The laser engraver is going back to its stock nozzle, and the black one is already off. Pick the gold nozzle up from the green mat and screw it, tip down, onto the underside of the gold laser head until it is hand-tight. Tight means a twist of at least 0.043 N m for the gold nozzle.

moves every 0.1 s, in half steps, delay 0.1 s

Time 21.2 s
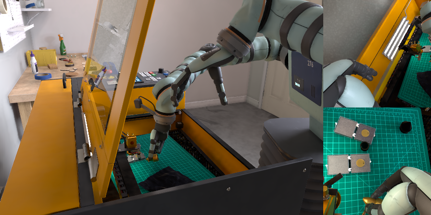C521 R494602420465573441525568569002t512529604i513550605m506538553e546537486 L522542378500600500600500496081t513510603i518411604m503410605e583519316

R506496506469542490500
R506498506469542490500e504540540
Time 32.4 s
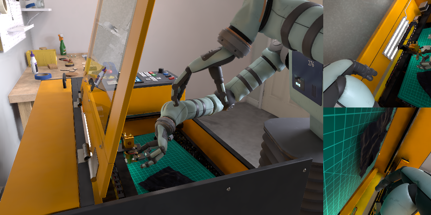C521 R486598411417542463540500409036t513506604i513572605m505536562e565582498 L522542378500600500600500496081t513510603i518411604m503410605e583519316

R483496508
R500496512
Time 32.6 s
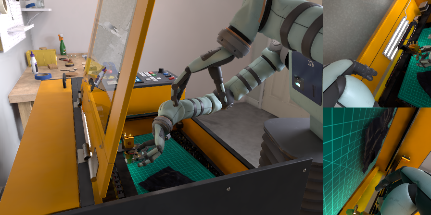C521 R483599413417542463540500409036t513505605i513572605m505536562e563581498 L522542378500600500600500496081t513510603i518411604m503410605e583519316

R518496513
R527496498
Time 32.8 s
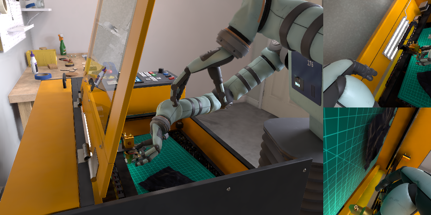C521 R483599414417542463541500409035t513507605i513572605m505536562e564582500 L521542378500600500600500496081t513510603i518411604m503410605e583519316

R526496481
R512496481
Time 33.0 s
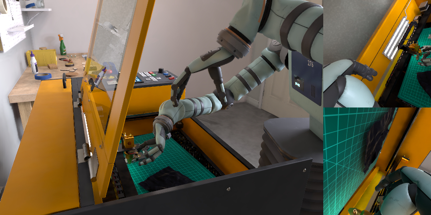C521 R486598413417542463541500409035t513507605i513572605m505536562e565583499 L522542378500600500600500496081t513510603i518411604m503410605e583519316

R496498491
R488498504
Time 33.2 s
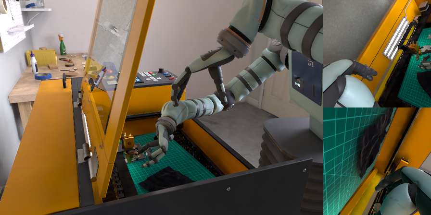C521 R487599411417542463541500409035t513506605i513572605m505536562e565583498 L522542378500600500600500496081t513510603i518411604m503410605e583519316

R483496513
R479496511
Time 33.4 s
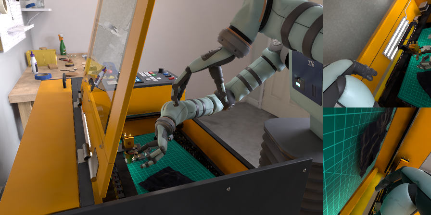C521 R485599412417542463540500409036t513506605i513572605m505536562e564582498 L522542378500600500600500496081t513510603i518411604m503410605e583519316

R481496507
R498496511
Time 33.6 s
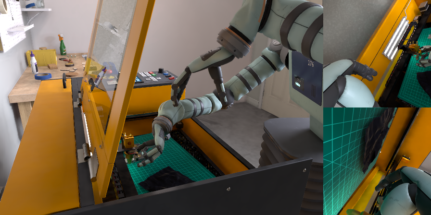C521 R483599413417542463540500409037t513505605i513572605m505536562e563580497 L522542378500600500600500496081t513510603i518411604m503410605e583519316

R518496513
R527496498
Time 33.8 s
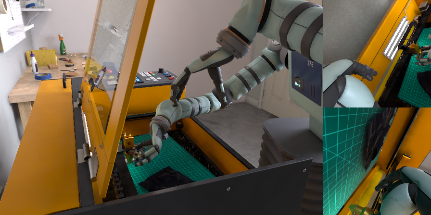C521 R483599414417542463541500409035t513506605i513572605m505536562e564582499 L521542378500600500600500496081t513510603i518411604m503410605e583519316

R528496482
R512496481
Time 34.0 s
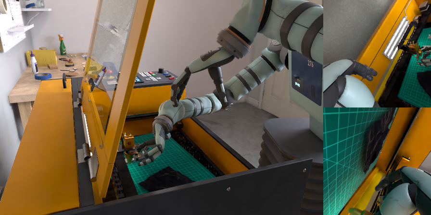C521 R485599413417542463541500409035t513507605i513572605m505536562e564582499 L522542378500600500600500496081t513510603i518411604m503410605e583519316

R495496492
R488496504
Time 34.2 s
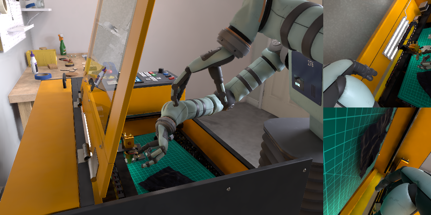C521 R487599411417542463541500409035t513507605i513572605m505536562e565583498 L522542378500600500600500496081t513510603i518411604m503410605e583519316

R484496511
R479498511
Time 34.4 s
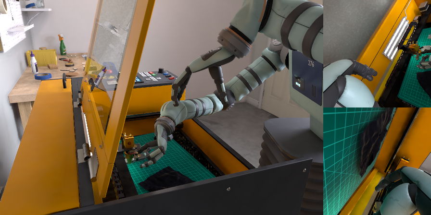C521 R486598411417542463540500408037t514505605i513572605m505536562e564582498 L522542378500600500600500496081t513510603i518411604m503410605e583519316

R480496509
R498496511t499503500
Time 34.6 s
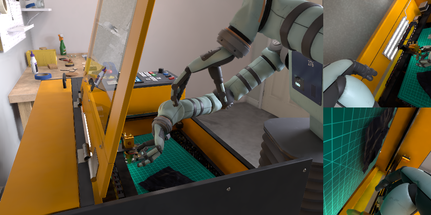C521 R483599413417542463540500409037t514505605i513572605m505536562e563581498 L522542378500600500600500496081t513510603i518411604m503410605e583519316

R518496513t499503499
R529496499
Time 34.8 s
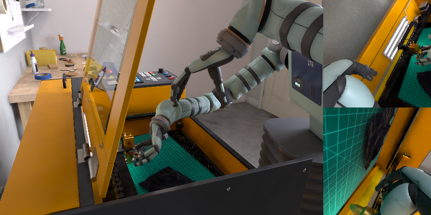C521 R483599414417542463541500409035t513506605i513572605m505536562e564581499 L521542378500600500600500496081t513510603i518411604m503410605e583519316

R529496483
R519494484t500499500
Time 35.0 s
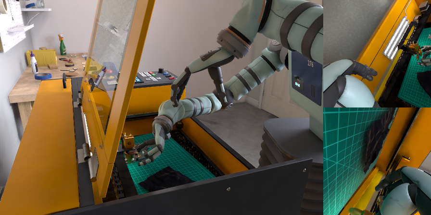C521 R486599413417542463541500409034t513508604i513572605m505536562e565583499 L522542378500600500600500496081t513510603i518411604m503410605e583519316

hold
hold
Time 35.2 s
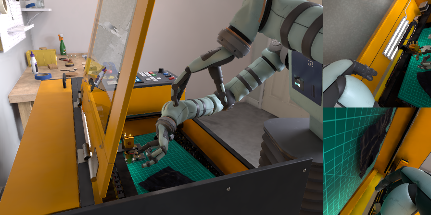C521 R487598411417542463541500409034t513507604i513572605m505536562e565583499 L522542378500600500600500496081t513510603i518411604m503410605e583519316

hold
R493498500
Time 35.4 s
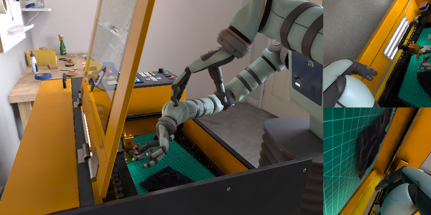C521 R487598411417542463541500409035t513507604i513572605m505536562e565583499 L522542378500600500600500496081t513510603i518411604m503410605e583519316

R487498499
R485496505
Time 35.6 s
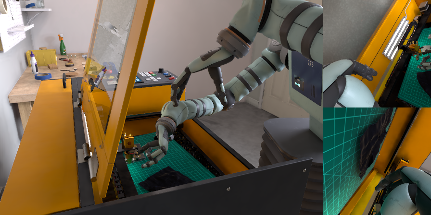C521 R487599411417542463541500409035t513507604i513572605m505536562e565582498 L522542378500600500600500496081t513510603i518411604m503410605e583519316

R484496511
R482496510t499503501
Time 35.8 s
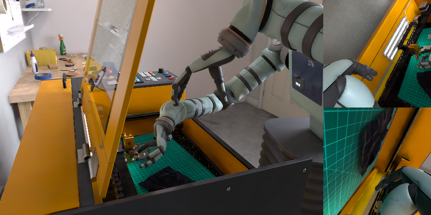C521 R485599412417542463540500409037t514505604i513572605m505536562e564581498 L522542378500600500600500496081t513510603i518411604m503410605e583519316

R481496507
R498496511
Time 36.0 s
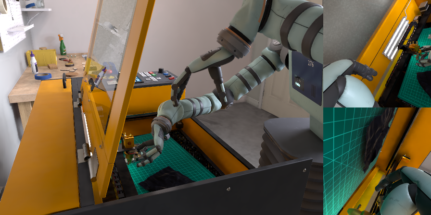C521 R483599413417542463540500409037t513505604i513572605m505536562e563581498 L522542378500600500600500496081t513510603i518411604m503410605e583519316

R518494513t499503500
R527494498t499502500
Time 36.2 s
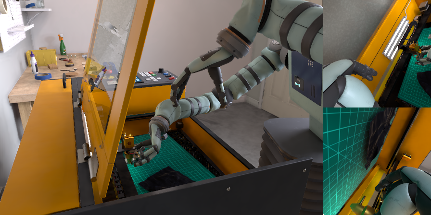C521 R482599413417542463541500409035t513506605i513572605m505536562e563580498 L521542378500600500600500496081t513510603i518411604m503410605e583519316

R529496480t500500499
R513496482t500499500
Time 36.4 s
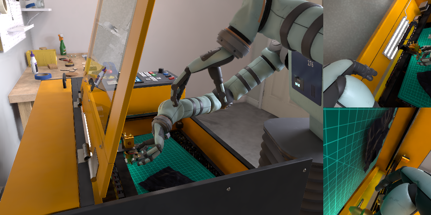C521 R485599413417542463541500409034t513508605i513572605m505536562e564582499 L522542378500600500600500496081t513510603i518411604m503410605e583519316

R496496491
R486498503
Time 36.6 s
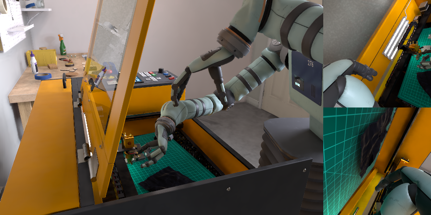C521 R486598411417542463541500409035t513507604i513572605m505536562e565582498 L522542378500600500600500496081t513510603i518411604m503410605e583519316

R481498512
R481498512t499503500
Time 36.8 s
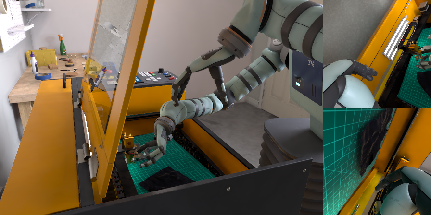C521 R485598412417542463540500408037t514504605i513572605m505536562e563581498 L522542378500600500600500496081t513510603i518411604m503410605e583519316

R483498508t499504500
R498496511t499504500
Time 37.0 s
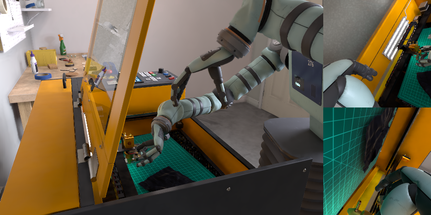C521 R482599413417542463540500409037t513504605i513572605m505536562e563580497 L521542378500600500600500496081t513510603i518411604m503410605e583519316

R518494513t499504500
R527494498
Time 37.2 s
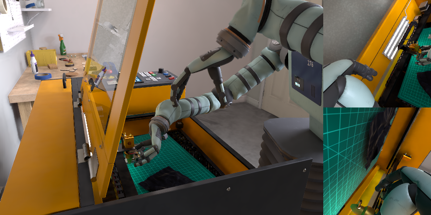C521 R482599413417542463541500409035t513506605i513572605m505536562e563580498 L521542378500600500600500496081t513510603i518411604m503410605e583519316

R528496482t499500500
R513496482t500499500
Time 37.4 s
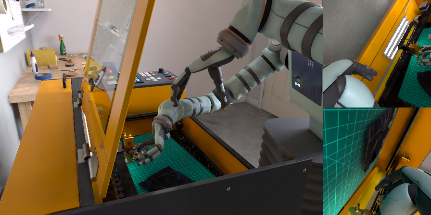C521 R485599413417542463541500409033t512508605i513572605m505536562e564582499 L522542378500600500600500496081t513510603i518411604m503410605e583519316

R496496491
R486498503
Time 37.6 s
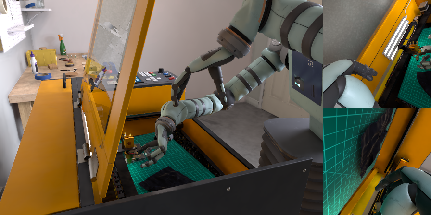C521 R486598411417542463540500409036t513506604i513572605m505536562e564582498 L522542378500600500600500496081t513510603i518411604m503410605e583519316

R481498512
R479498511
